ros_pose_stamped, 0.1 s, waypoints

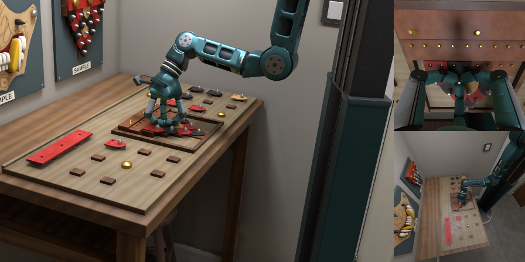R 398 -62 33, 0 0 -100, -78 -62 0, 9, tips 0 -13 135, 11 6 135, -11 6 136. Base. Camera 329 1295 601, -2 -92 -39, -100 -1 7
pose: {position: {x: 0.3984, y: -0.0621, z: 0.0335}, orientation: {x: 0.901, y: -0.434, z: 0.000, w: 0.000}}
gripper: {position: 0.0086}
thumb: {thumb_x: 0.0000, thumb_y: -0.0127, thumb_z: 0.1353}
index: {index_x: 0.0108, index_y: 0.0062, index_z: 0.1353}
middle: {middle_x: -0.0109, middle_y: 0.0063, middle_z: 0.1356}
base: {forward: 0.0000, left: 0.0000, turn_left: 0.000}

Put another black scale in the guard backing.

pose: {position: {x: 0.3984, y: -0.0624, z: 0.0334}, orientation: {x: 0.901, y: -0.434, z: 0.000, w: 0.000}}
gripper: {position: 0.0171}
thumb: {thumb_x: 0.0000, thumb_y: -0.0154, thumb_z: 0.1354}
index: {index_x: 0.0130, index_y: 0.0074, index_z: 0.1354}
middle: {middle_x: -0.0132, middle_y: 0.0074, middle_z: 0.1356}
base: {forward: 0.0002, left: 0.0000, turn_left: 0.001}
